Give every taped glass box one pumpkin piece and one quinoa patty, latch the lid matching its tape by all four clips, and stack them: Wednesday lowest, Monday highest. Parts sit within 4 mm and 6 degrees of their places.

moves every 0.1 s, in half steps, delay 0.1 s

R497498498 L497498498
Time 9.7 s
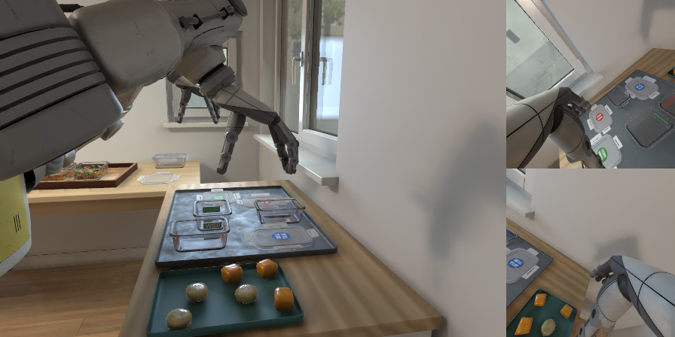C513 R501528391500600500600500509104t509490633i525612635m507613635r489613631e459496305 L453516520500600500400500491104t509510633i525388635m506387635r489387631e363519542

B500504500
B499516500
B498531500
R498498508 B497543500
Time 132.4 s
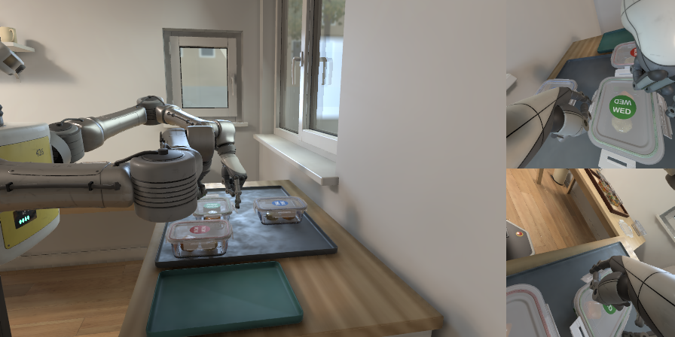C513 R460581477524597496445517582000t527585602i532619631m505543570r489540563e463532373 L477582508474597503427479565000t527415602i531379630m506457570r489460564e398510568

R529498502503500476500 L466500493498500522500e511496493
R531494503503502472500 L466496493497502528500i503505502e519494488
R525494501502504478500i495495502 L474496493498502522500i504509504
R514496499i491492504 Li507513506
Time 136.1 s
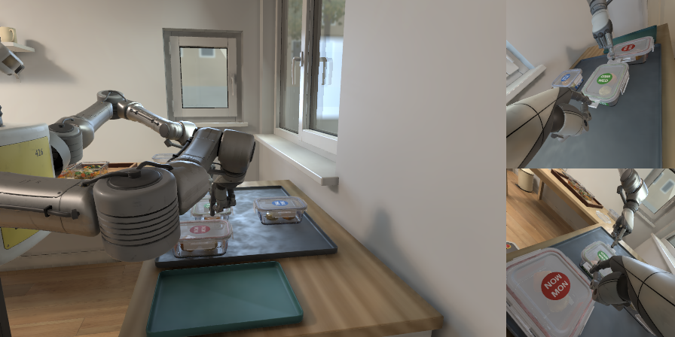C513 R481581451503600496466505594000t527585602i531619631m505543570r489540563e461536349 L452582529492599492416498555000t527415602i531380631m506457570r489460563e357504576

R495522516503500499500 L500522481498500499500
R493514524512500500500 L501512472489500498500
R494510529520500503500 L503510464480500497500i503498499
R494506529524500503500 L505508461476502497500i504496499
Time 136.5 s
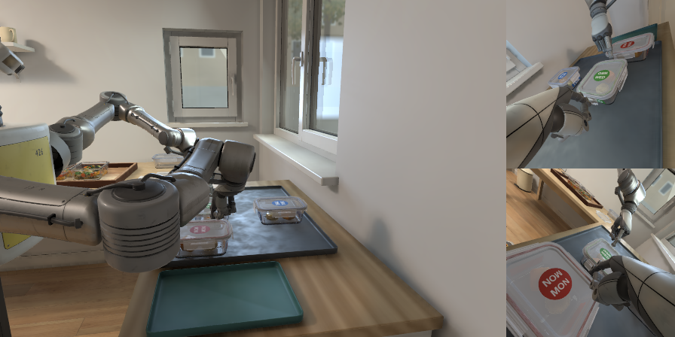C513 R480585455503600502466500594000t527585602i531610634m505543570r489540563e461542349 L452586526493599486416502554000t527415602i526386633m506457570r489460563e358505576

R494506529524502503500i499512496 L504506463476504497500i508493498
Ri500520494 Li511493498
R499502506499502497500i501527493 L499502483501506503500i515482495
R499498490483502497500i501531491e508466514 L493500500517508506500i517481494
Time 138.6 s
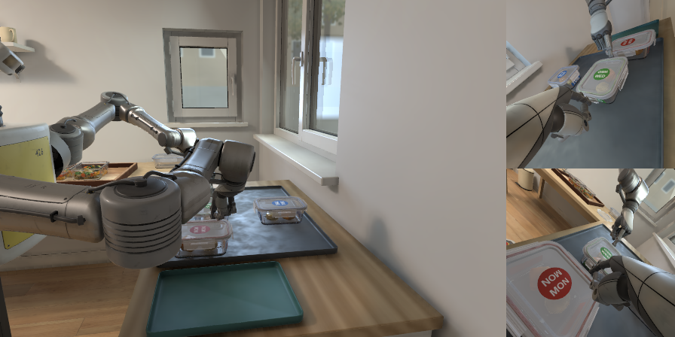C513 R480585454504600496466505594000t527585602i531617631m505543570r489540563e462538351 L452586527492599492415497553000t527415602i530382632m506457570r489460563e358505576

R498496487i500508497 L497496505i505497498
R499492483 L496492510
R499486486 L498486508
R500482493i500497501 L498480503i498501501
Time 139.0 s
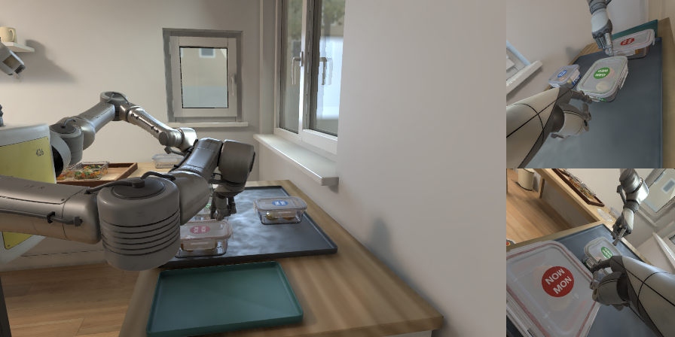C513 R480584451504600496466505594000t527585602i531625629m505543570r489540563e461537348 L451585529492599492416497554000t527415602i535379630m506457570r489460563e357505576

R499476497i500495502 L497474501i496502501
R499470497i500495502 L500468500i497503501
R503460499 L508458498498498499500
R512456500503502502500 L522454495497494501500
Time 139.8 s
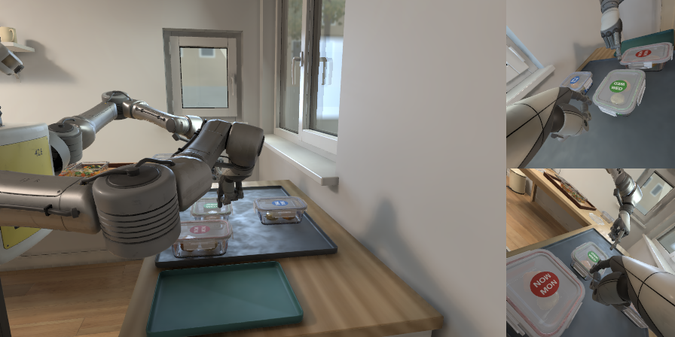C513 R489574453500600503471498596000t527585602i531619631m505543570r489540563e462535350 L465574528492599487410499545000t527415602i531382631m506457570r489460563e368505576

R562506510518512504500 L606498488491474499500
R561506512517514503500 L603500488489472498500
R561506512517514503500 L606500488490472496500
R562506510517512503500 L606500488490474496500
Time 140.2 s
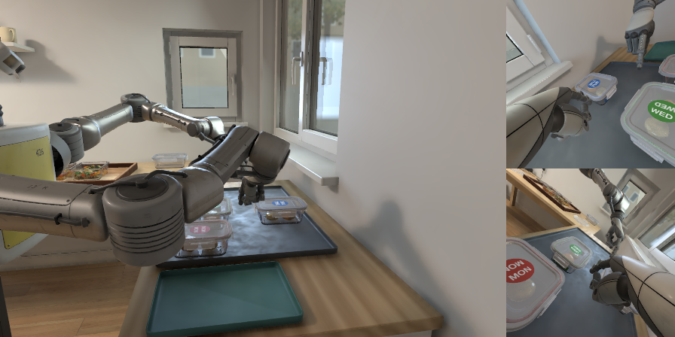C513 R502575456497599515481485597000t527585602i531619631m505543570r489540563e462540354 L488574526495597478404501526000t527415602i531382631m506457570r489460563e387508572

R562508510517512503500 L606502488491474495500
R558508510518512502500 L601502489491474495500e578520468
R542504507513510501500 L576500491493480496500
R526502504509506501500 L551498494496486495500
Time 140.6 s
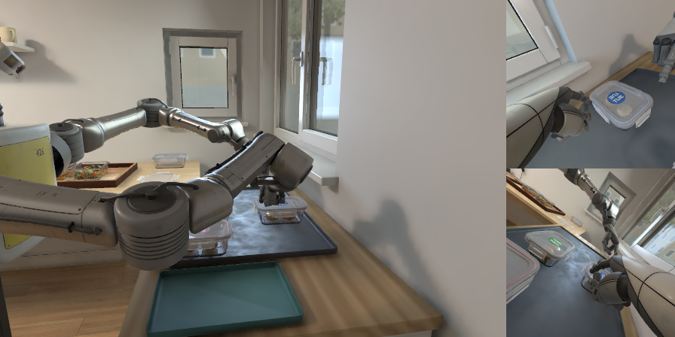C513 R516577459495596527490472595000t527585602i531619631m505543570r489540563e462544360 L511574523501595470400503508000t527415602i531382631m506457570r489460563e402512566

R511498502506504499500 L524498496
R503498499 L507498497
R499496497 L499498497501498498500
L499498497
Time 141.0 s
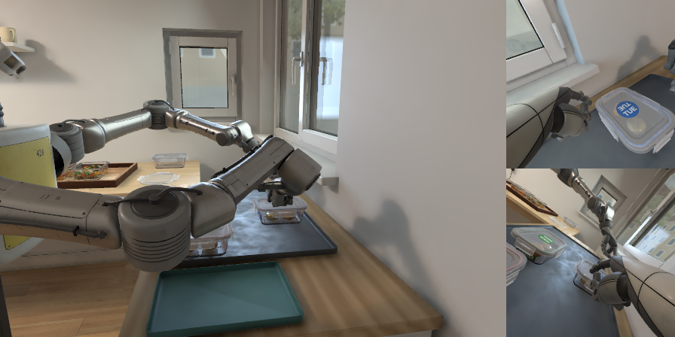C513 R518578460496595531492469595000t527585602i531619631m505543570r489540563e462545361 L516574523503595469400505504000t527415602i531382631m506457570r489460563e404513565

hold
hold
R498514499 L498514499
R498532499 L498532499
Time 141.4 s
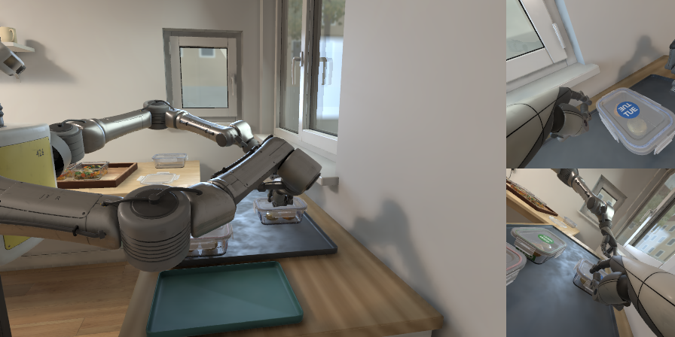C513 R519578460496595531492469595000t527585602i531619631m505543570r489540563e462546361 L516574523504595470400505503000t527415602i531382631m506457570r489460563e405513565

R498546499e498518511 L498546499
R498548499e499520513 L498546499
R497538498 L498538499
R497526498 L497526498
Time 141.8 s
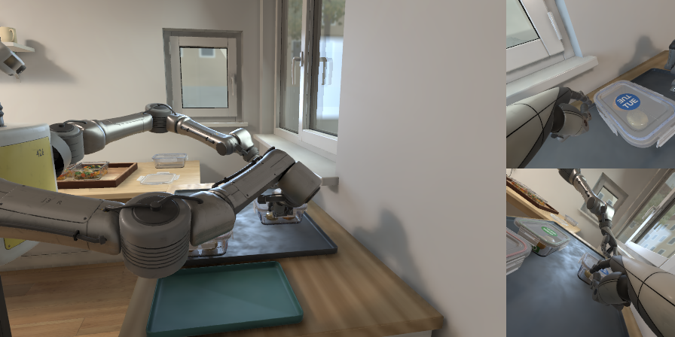C513 R519588460496595530492469595000t527585602i531619631m505543570r489540563e461550362 L516584523504595470400505503000t527415602i531382631m506457570r489460563e406518565

R497516501 L497516493
R500510504 L495510490
R502504508 L494504487
R503500514 L492498483
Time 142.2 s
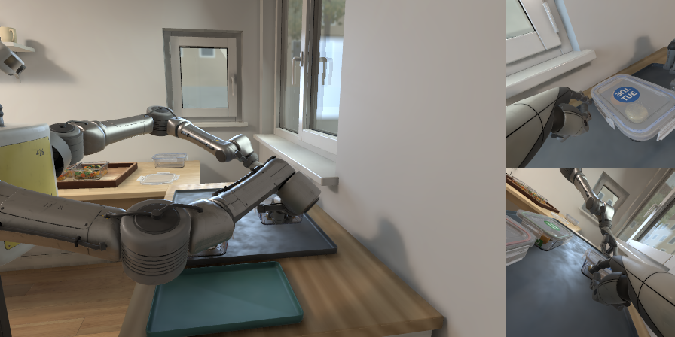C513 R519591461496595531492469595000t527585602i531619631m505543570r489540563e461552364 L516588522504595470400505503000t527415602i531382631m506457570r489460563e406519566

R502498513 L493496481
R501496510 L493496484
R501492506 L496494488
R499486502 L498488492
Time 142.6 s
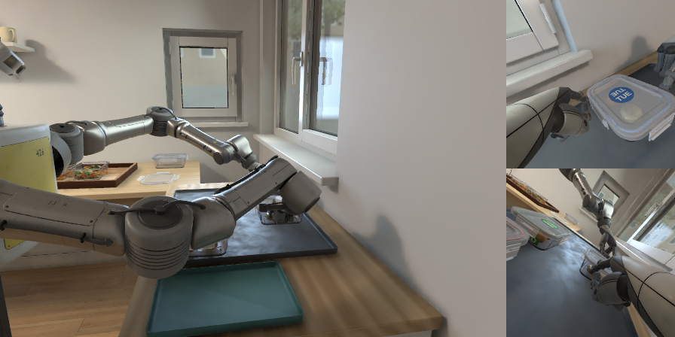C513 R520591464496595530492469595000t527585602i532617632m505543570r489540563e461551367 L515588520504595470400505503000t527415602i529381631m506457570r489460563e406519566

R494464501i498504499 L497464493500504500500i503501501
R487442502500504500500i498506498 L494442494500508500500e498472496
R464432501501510498500i498507498 L489434495501516498500i504501501e499466494
R440440503500516496500i497507497 L483440497501526498500i504502501
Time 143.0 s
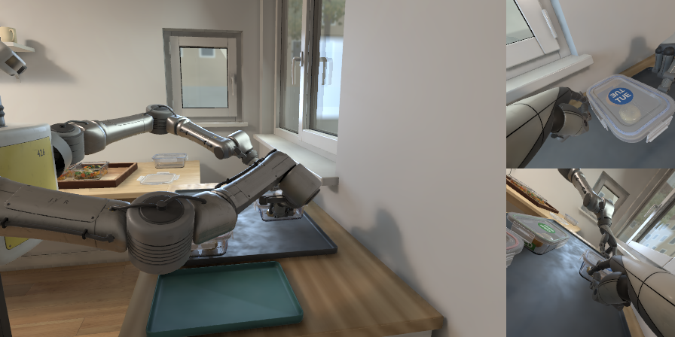C513 R519584464497595530493470595000t527585602i532613633m505543570r489540563e462547363 L515581519503595469400505506000t527415602i528380631m506457570r489460563e405514565

R422452504501520494500i497508497e497476425 L481450493500534500500i505502501
R415458509501522494500i497509497 L479458492500540500500i505503501
R414460510501522494500i498510496 L479462489500542500500i506503500
R413462512502522497500i498511496 L478462486500542500500
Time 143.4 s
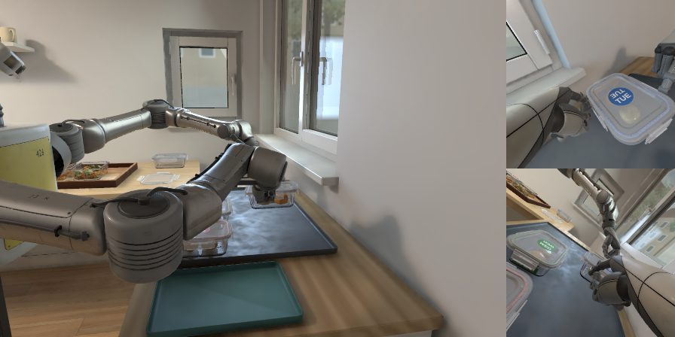C513 R503575466506596529505471596000t527585602i531614633m505543570r489540563e461541348 L511571520496595470404504528000t527415602i529380631m506457570r489460563e404513565

R413468515500522496500i498511496 L478468482499542502500i507503500
R417474517500522496500i497512495 L478474482499542502500i506504501
R420482519500522496500 L478484479500542500500i506505502
R422486520499524494500 L474490477500544500500i506505502
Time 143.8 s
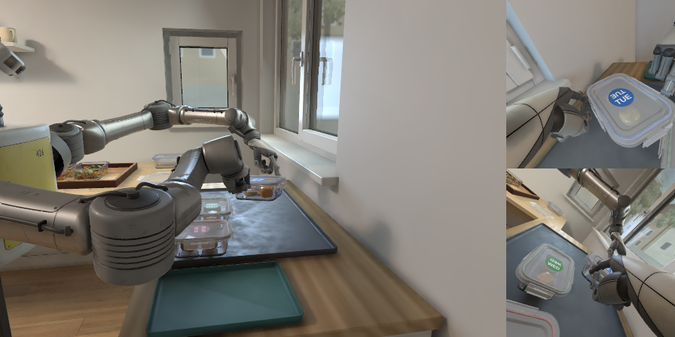C513 R485570469514595527518471594000t527585602i532619631m505543570r489540563e460542346 L507566517486595472416504554000t527415602i530379630m506457570r489460563e408515564

R426486520499524494500 L472490476502544501500i506506502e530510481
R428486521498524496500 L472488473502542501500e531504479
R431488521498526496500i495507497 L471488471500542500500i506507502e531506479
R433488522496526495500i494507498 L469492469500544500500
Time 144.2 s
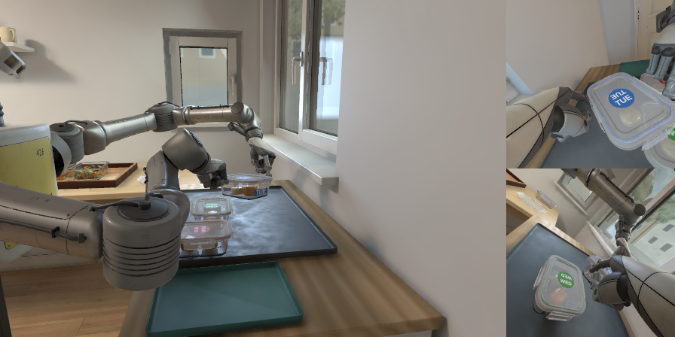C513 R470568473522595522531472591000t527585602i533620630m505543570r489540563e461546355 L502565513479595478434502575000t527415602i531380631m506457570r489460563e413516561

R437488522495526497500i494506498 L467492470500542500500
R439488523495526497500i493504498 L463492468500542500500i505506502
R440488524495526497500 L463490465500544500500
R443488524495526497500 L461490464502544501500
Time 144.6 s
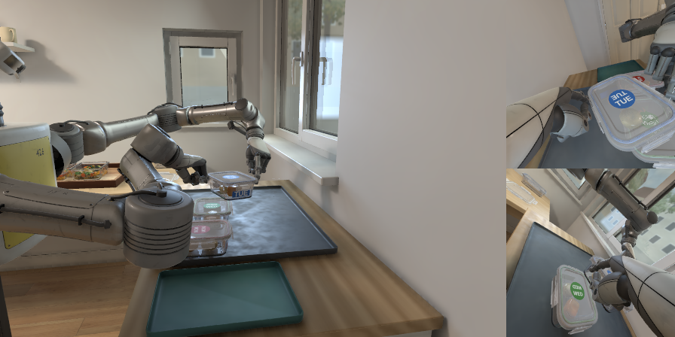C513 R456566479527595514544474586000t527585602i533621630m505543570r489540563e462545371 L496564508473595486457502590000t527415602i531381631m506457570r489460563e417517558

R446486523495526497500i492503499 L460490466501542503500
R451486522494524499500 L460490466499540502500i505506502e521500480
R463490515496520500500i492501500e492472563 L465492474500534500500
R477492507498516499500e495468539 L474494482500524500500
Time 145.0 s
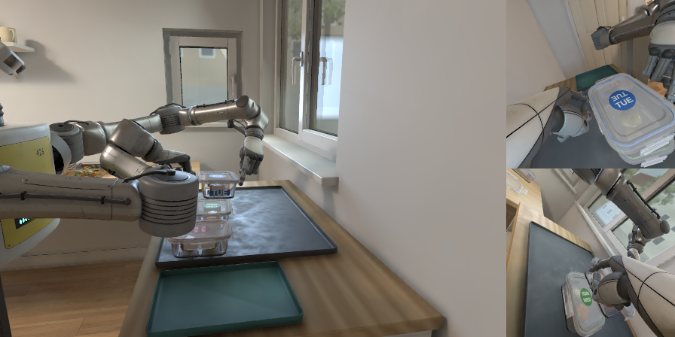C513 R445565484530595506556478580000t527585602i532622630m505543570r489540563e461540388 L489563501470595494482500598000t527415602i531381631m506457570r489460563e420517555

R492494502i492501500e497470520 L484494488
R498496499502508501500e501478503 L490496494497510501500
R502496497e501486498 L492496498
Ri492501499
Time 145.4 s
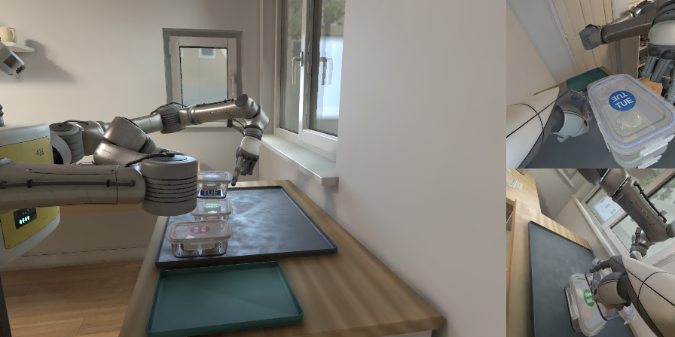C513 R442564485531595504559478578000t527585602i532620631m505543570r489540563e461535390 L487562500469595496489500599000t527415602i531381631m506457570r489460563e421517554

L492496498500504500500
Ri492501499 Li504506501
hold
hold
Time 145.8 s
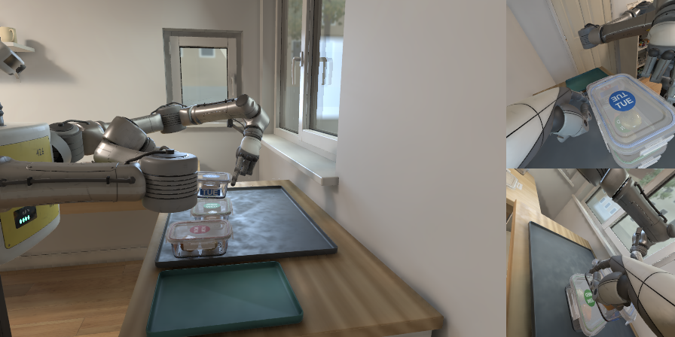C513 R442564485530595504559478578000t527585602i531619631m505543570r489540563e461534390 L487562500469595497489500599000t527415602i531381631m506457570r489460563e421517554

Ri493502499 Li505506502
R503498495 L494498501i505507502
R505506496 L496508502
R507518497 L496518502498504499500
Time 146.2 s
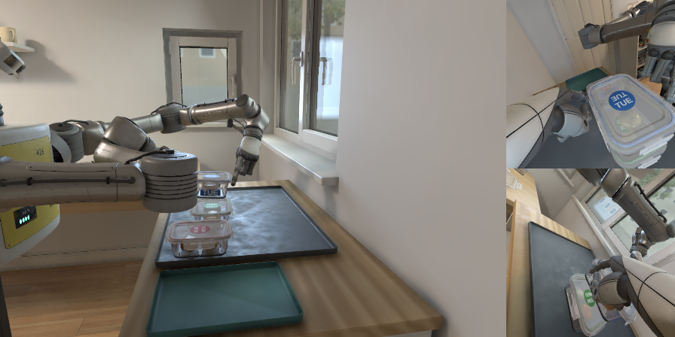C513 R442565485530595504559478578000t527585602i531619631m505543570r489540563e461535390 L487563500469595497489500599000t527415602i531381631m506457570r489460563e421517554

R507526497i494501499 L498526503
R505530496 L496530502
R503524495 L494526501
R504520493i494501500 L493518500
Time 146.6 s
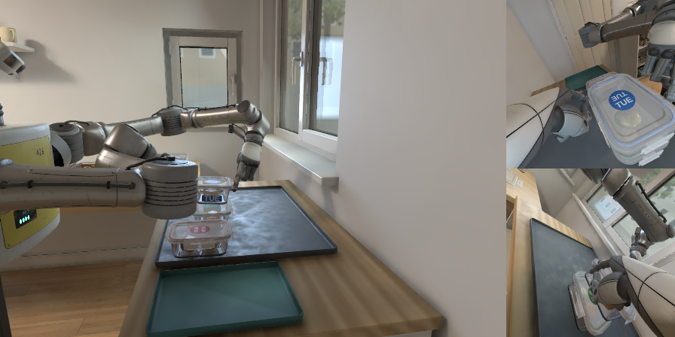C513 R443571485530595504559478578000t527585602i531618631m505543570r489540563e460539390 L488569500469595496489500599000t527415602i531382631m506457570r489460563e421520554

R502514492i494502500 L492512498
R501510491i494501500 L491510495
R501506491i494502499 L491508495
R502506492 L490506496
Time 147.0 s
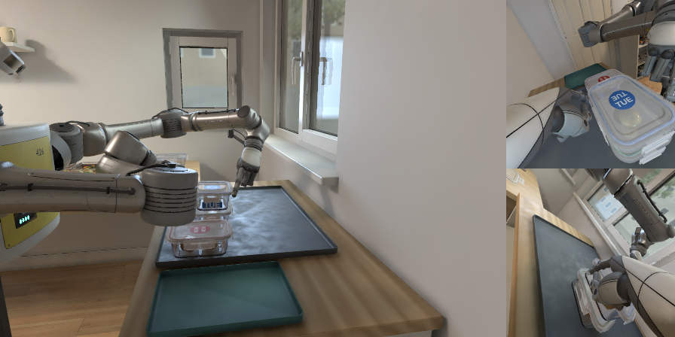C513 R442574485531595504559478578000t527585602i531618631m505543570r489540563e460541389 L488572500469595496489500599000t527415602i531382631m506457570r489460563e421522555

R501504494 L493504496i504506502
R499502494i494500500 L498504496
R498502496 L499504497
R495502497i495499501 L502504497i502505502
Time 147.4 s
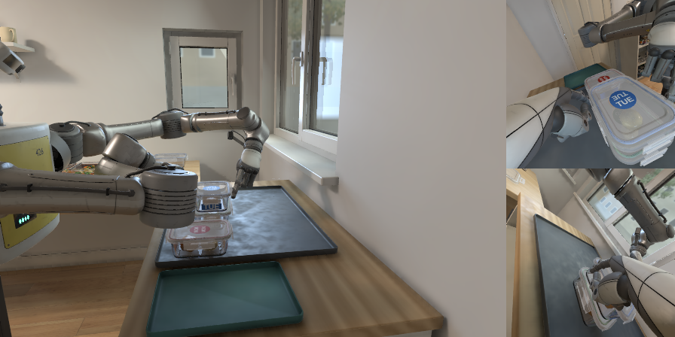C513 R441575485531595504559478577000t527585602i530621630m505543570r489540563e460542389 L488573499469595496489501599000t527415602i533383631m506457570r489460563e422522554

R491500499i496498501e499488509 L506502494
R486500501i497496502e500476512 L511500493i501504502
R486498501i497496502e500474512 L511498493i501502501
R487498502i498496502e500480507 L509496494i498498500e513500487
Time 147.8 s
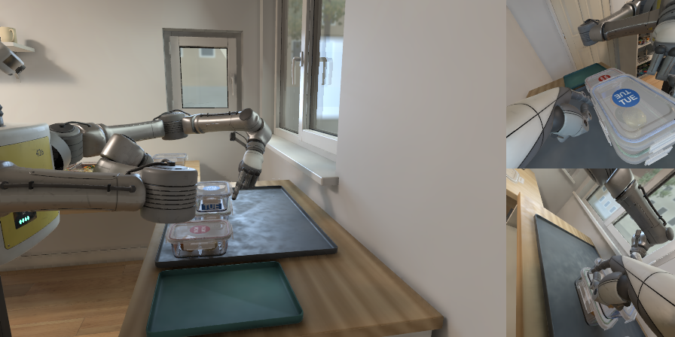C513 R439576485531595504560478577000t527585602i526620631m505543570r489540563e460538392 L490574499469595496491501600000t527415602i535387633m506457570r489460563e424523552

Ri503499500e501488503 L503496495i496495498e511498490
R494498499i505500499 L500496496e507498493
Ri505501499 L499500497
hold
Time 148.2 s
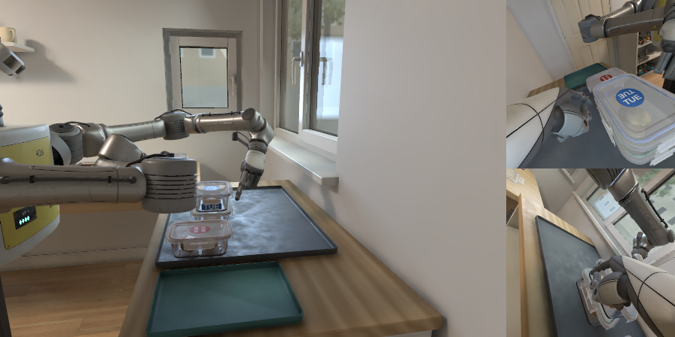C513 R438576485531595504561478576000t527585602i529618631m505543570r489540563e460537392 L491574498469595496491501600000t527415602i532382631m506457570r489460563e425523551

R498498499
hold
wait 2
R499478497 L498478496
R499458497e504458498 L498458496
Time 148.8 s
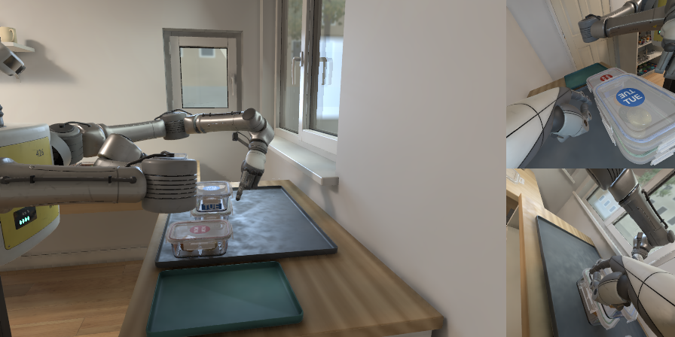C513 R438575486530595504561478576000t527585602i531618631m505543570r489540563e460536392 L491574498469595496491501600000t527415602i532382631m506457570r489460564e425522551

R498440492500496500500e507440485 L498438492
R499432483497490501500 L497434486
R504450467494480501500 L499454471
R510480452493472503500 L500484458
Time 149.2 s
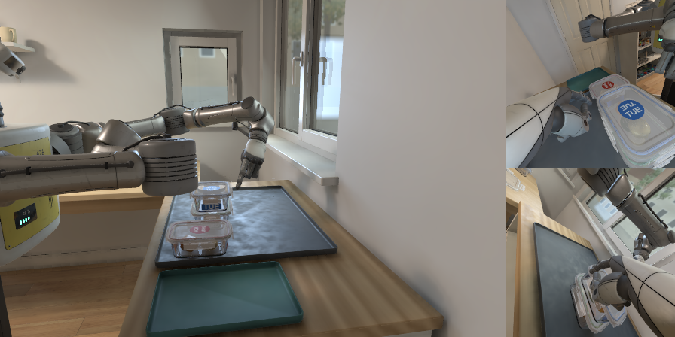C513 R438563483530595504557479580000t527585602i531619631m505544570r489540563e461525387 L491561496470595496491501600000t527415602i532382631m506457570r489460563e426517550

R515496446491466504500 L502502452
R515502446489466503500 L502510452e515504483
R511506448490466501500 L499514452498500499500e518504483
R509508447490464501500 L499514452
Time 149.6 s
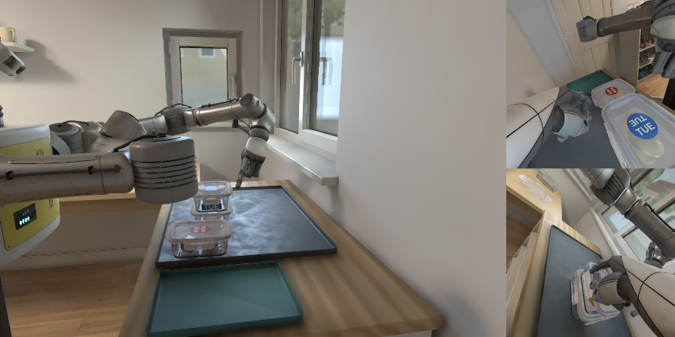C513 R442562472528596504536486592000t527585602i531618631m505544570r489540563e463525368 L492562486469595497491501600000t527415602i532382631m506457570r489460563e429518547

R512508446490464501500 L499514452
R512508446490466501500 L500514451
R512510446490466501500 L499514452
R512510446488466500500 L499514452
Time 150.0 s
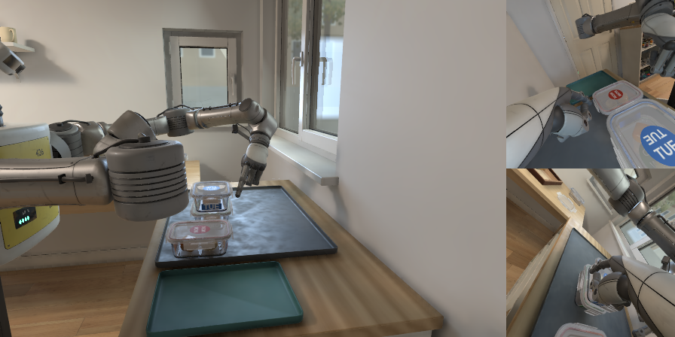C513 R444565461527596504510493599000t527585602i531618631m505544570r489540563e462524350 L492566476469595496491501600000t527415602i532382631m506457570r489460563e432520543

R512508446488466497500 L501514453
R512508446489466498500 L501514453e521504473
R511508448490466496500 L499516452
R512508446490466496500 L500514451
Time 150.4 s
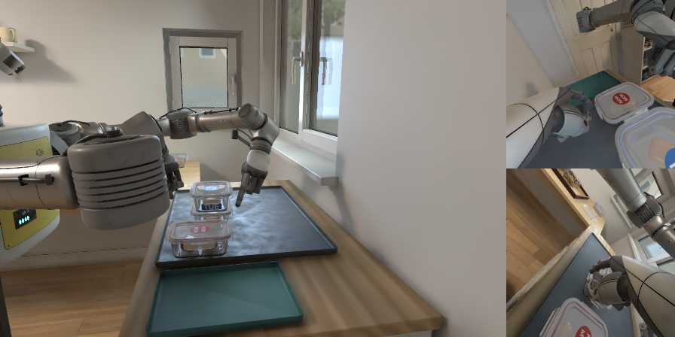C513 R447567450527596503484501599000t527585602i531618631m505544570r489540563e458519337 L493570466469595496491501600000t527415602i532382631m506457570r489460563e435521539

R509508447489466495500 L501514453
R510508450491466495500e479476459 L500514458
R507506462493474496500e484480469 L499510467
R504502474495484497500 L498506477
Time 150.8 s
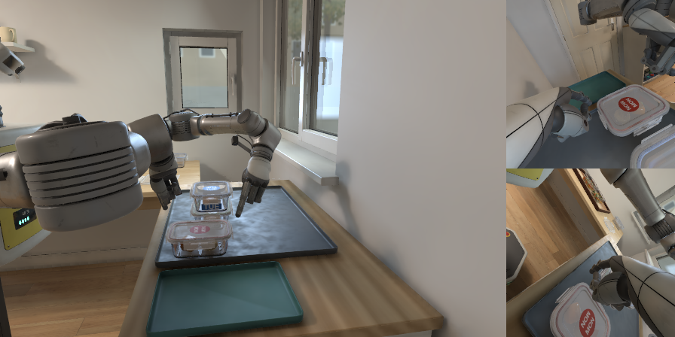C513 R450569439530595505461508592000t527585602i531618631m505544570r489540563e453514327 L493573457469595496491501600000t527415602i532382631m506457570r489460563e439522534

R501500487497492498500 L497502489
R500500496 L498500496
hold
hold
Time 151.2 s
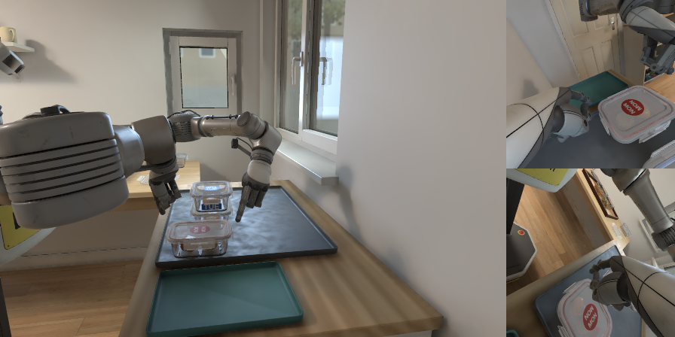C513 R450569437531595505456510589000t527585602i531618631m505544570r489540563e453514326 L493574455469595496491501600000t527415602i532382631m506457570r489460563e439523533

hold
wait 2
R496500502 L499500502
hold
L497498501
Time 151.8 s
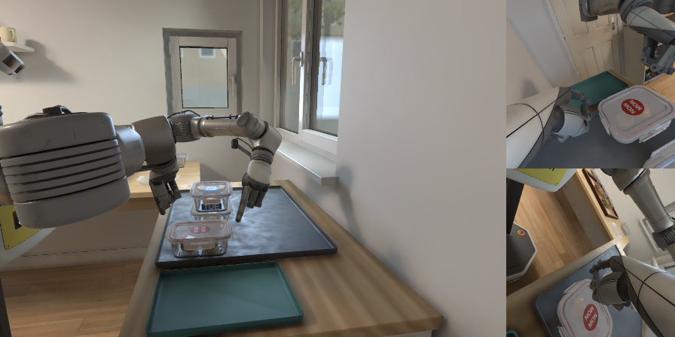C513 R450570437531595504456510589000t527585602i531618631m505544570r489540563e453514327 L493574455469595496491501600000t527415602i532382631m506457570r489460563e439523533

hold
hold
R497514501500498500500 L498514499
R497532501 L498532499
R497544501 L498546499
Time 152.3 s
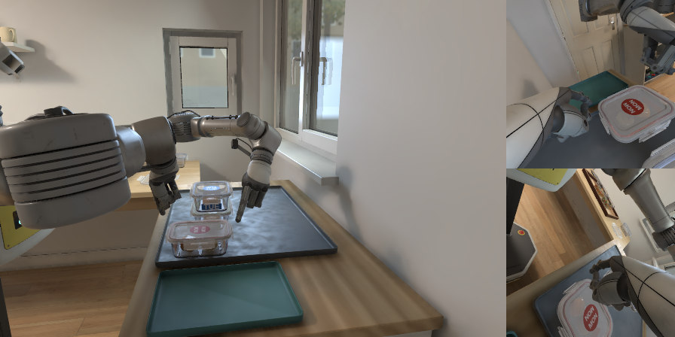C513 R450572437531595505455510589000t527585602i531618631m505544570r489540563e453517327 L493576455469595496491501600000t527415602i532382631m506457570r489460563e439525533

R498546499 L498546499
R497538498 L497536498e507518493
R497524501 L498524499
R498516499 L496516500
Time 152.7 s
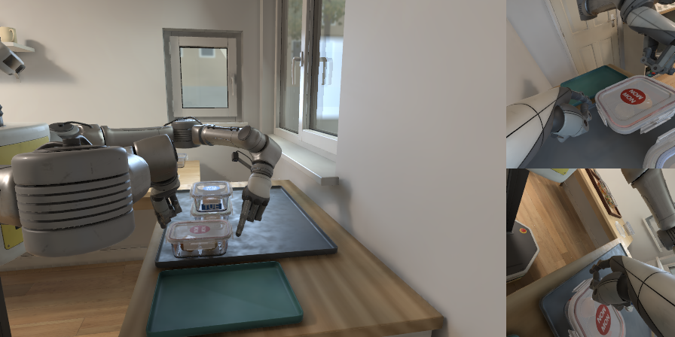C513 R450581437531595505455510589000t527585602i531618631m505544570r489540563e454523327 L493585455469595496491501600000t527415602i532382631m506457570r489460563e439529533

R501512498 L492512502
R507506497 L489506503
R511502497 L486502503
R512500496 L483498504
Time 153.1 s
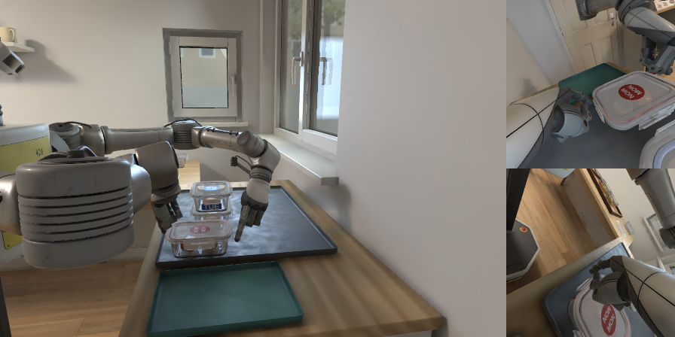C513 R451583437531595505455510589000t527585602i531618631m505544570r489540563e454524326 L492587455469595496491501600000t527415602i532382631m506457570r489460563e439530535

R512498496 L483498504
R509498496 L488498504
R507494497 L492494502
R501482498 L493482500
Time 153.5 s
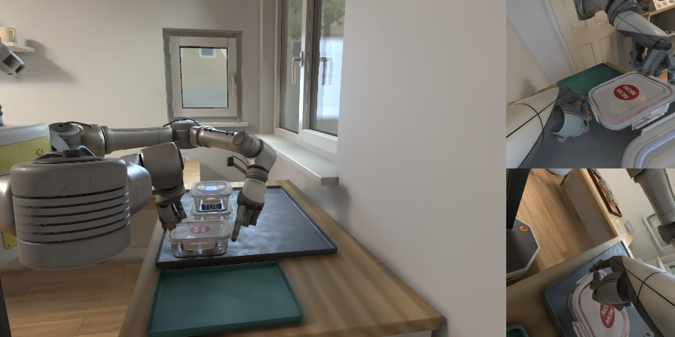C513 R454583436531595505455510589000t527585602i533621630m505544570r489540563e454524326 L490587456470595496490501600000t527415602i529381631m506457570r489460563e437529537

R500464500 L494464501
R500436500i497496502 L493434507498500499500e494470506
R499412502502500501500i496496502 L492410516498496499500i504501500e487456513
R500398504504498500500i495495502 L490396527498490499500e480448521
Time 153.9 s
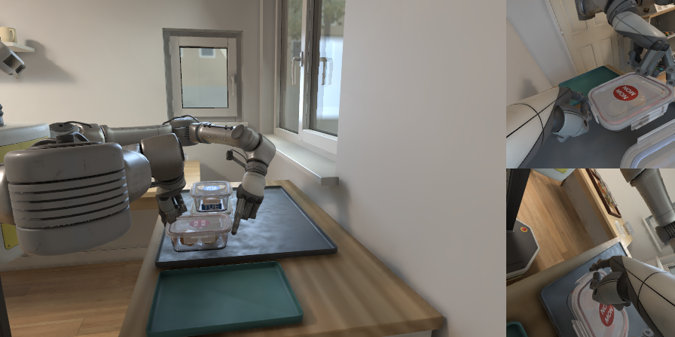C513 R454574436531595505454510588000t527585602i534621630m505544570r489540563e452515326 L489578457470595495489501599000t527415602i528381631m506457570r489460563e435523539

R501396506506496501500i495494502 L489394538497486501500i505501500e469452531
R503402507508496502500i495494502 L487400548497482501500e464456536
R504414509508496502500 L484412556496480500500i506501501e456456541
R507442511510496504500i495495502 L478438566496476500500
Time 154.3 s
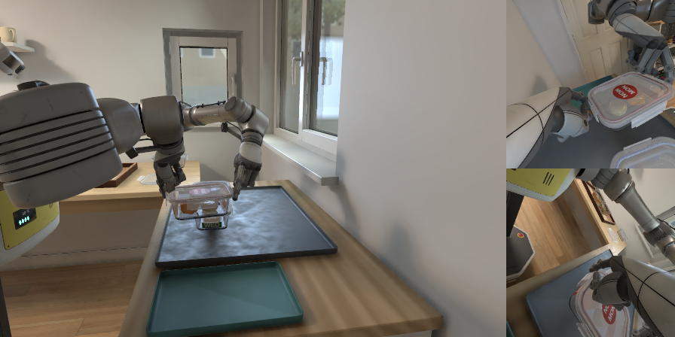C513 R454554438529595510451506587000t527585602i533620630m505544570r489540563e450505325 L488558466471595491476502597000t527415602i529381631m506457570r489460563e426512548

R510470513510494506500 L473464578497470498500i506502501
R517488515510492506500i494494503 L469484582497466498500i507501500
R520496517512492507500 L466490582494466499500
R522500518511492509500 L462492580495468497500i507501500
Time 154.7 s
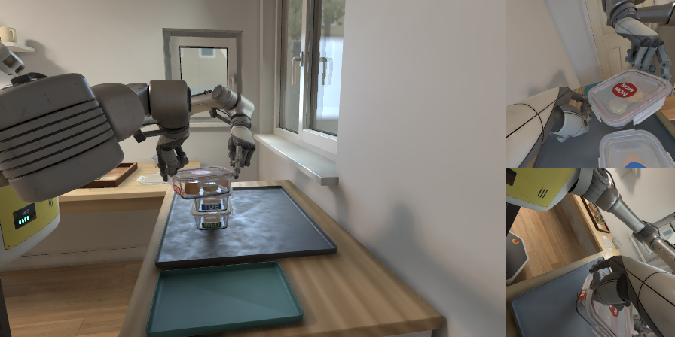C513 R456548441525595518445498583000t527585602i533619631m505544570r489540563e451509326 L483551482476595482453505588000t527415602i530380631m506457570r489460563e409508562

R526500518510494511500 L458494575497468498500i507502500e407486548
R529498522508494510500i494497501 L456494572498466496500i508502500e405482540
R530498523508494510500i493497501e517526527 L454494568498466496500i508503500e404484535
R534498525507494511500e518526532 L451494564498468496500i508503500
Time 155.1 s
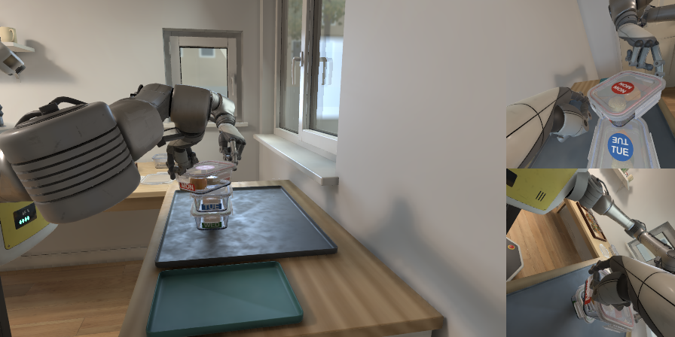C513 R460549445517595525440490579000t527585602i532616632m505544570r489540563e454514329 L477551497483595475433507574000t527415602i530380631m506457570r489460563e392506569

R536500529507494511500e520528540 L452494559498468496500i507503500
R539500531504494512500i493499500 L450494554498466496500
R540498534504494512500i493500500 L450494551500466496500i507501500
R540496539504494512500i493502499 L447494547500468496500i507501500
